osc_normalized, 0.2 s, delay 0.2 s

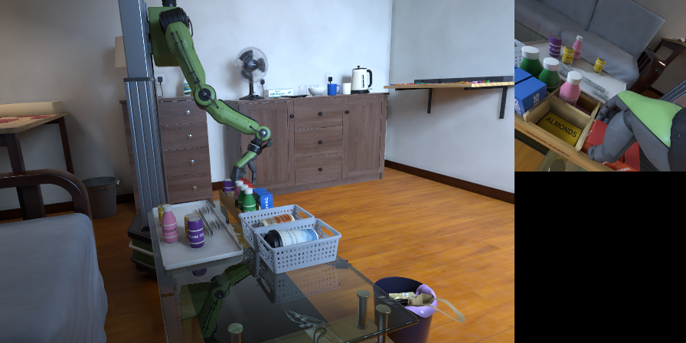R 312 -376 507, 7 -11 -99, -98 -18 -5, 43, tips 14 17 124, 23 75 125, 6 75 125, -11 43 56. Base. Camera 133 -1759 903, 16 96 -24, 98 -17 -4

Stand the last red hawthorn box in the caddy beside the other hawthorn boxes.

[-0.001, 0.002, 0.081, -0.013, 0.026, 0.001, -0.10, 0.000, -0.022, 0.001, 0.000, 0.021, 0.001, 0.000, 0.021, 0.001, 0.000, 0.000, 0.000, 0.000, 0.000, 0.000]
